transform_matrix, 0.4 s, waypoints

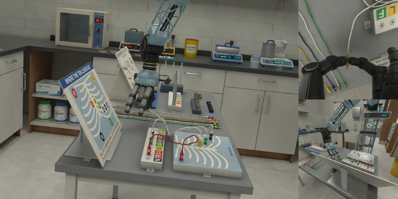R 678 -408 869, 4 12 -99, 52 85 12, 3, tips 0 -16 158, 30 110 168, 0 11 161, -30 109 168. Camera 908 1138 1298, -15 -96 -24, -99 13 9
matrix: -0.855 0.517 0.040 0.678 0.518 0.848 0.116 -0.408 0.026 0.120 -0.992 0.869; gripper: 0.003; thumb: 0.000 -0.016 0.158; index: 0.030 0.110 0.168; middle: 0.000 0.011 0.161; ring: -0.030 0.109 0.168

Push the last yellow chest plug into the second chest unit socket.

matrix: -0.727 0.675 -0.124 0.672 0.638 0.732 0.240 -0.340 0.253 0.095 -0.963 0.924; gripper: 0.000; thumb: 0.000 -0.004 0.151; index: 0.030 0.105 0.171; middle: 0.000 -0.007 0.150; ring: -0.030 0.105 0.171
